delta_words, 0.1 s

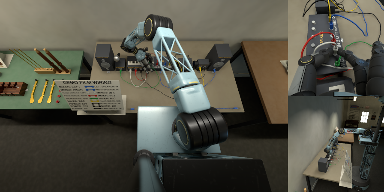R 68 1008 730, 75 64 -14, -18 -1 -98, 8, tips 0 -18 175, 30 107 171, 0 13 178, -30 106 172. Base. Head 0 69. Camera 1107, 0 93 36, 100 0 0

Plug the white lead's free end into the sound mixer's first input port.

R down 7 close 8t500514495i500500500m500478490r500502499 E500499
